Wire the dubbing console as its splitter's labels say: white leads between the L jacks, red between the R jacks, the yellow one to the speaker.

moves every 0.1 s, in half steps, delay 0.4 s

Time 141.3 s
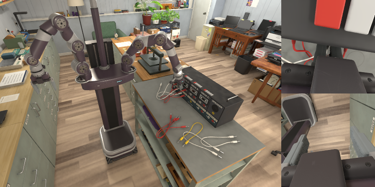C538 R338651449499600499408499461094e377549486 L589697520528595513542500409013e534584520

hold
hold
L498498499500500500500
L498498501
L496486499
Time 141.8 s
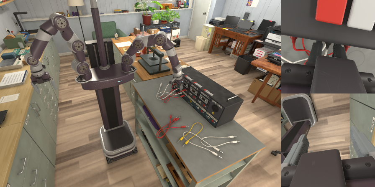C538 R338651449499600500408499461094e377549485 L587697519528595513542500409027e534584519

L491470496500500500503
L488462495
L489464497
L493478498
hold
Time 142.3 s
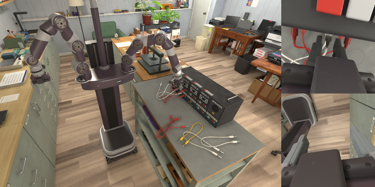C538 R338651449499600500408499461094e377549486 L587694519528595513542500409030e533581519

hold
hold
hold
hold
B496500500
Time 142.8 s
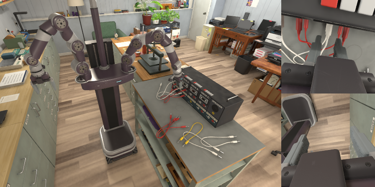C538 R338651449499600500408499461094e377549486 L585690518528595513542500409030e530578519

B484500500
B472501500
B468501500
B475500501
hold
L503502487
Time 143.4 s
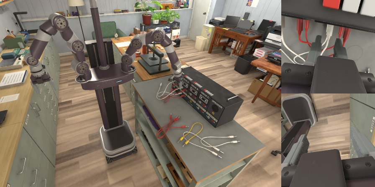C538 R337651451499600500408499461094e375549492 L584690521528595513542501409030e528578525

hold
hold
hold
hold
hold
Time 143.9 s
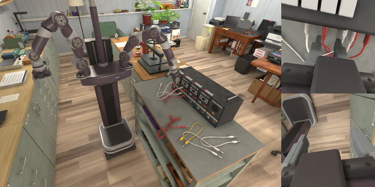C538 R333651461499600499408499461094e372550497 L580690531528595513542500409030e526578531

hold
hold
hold
L486498516500490500500
L468498536500478500500
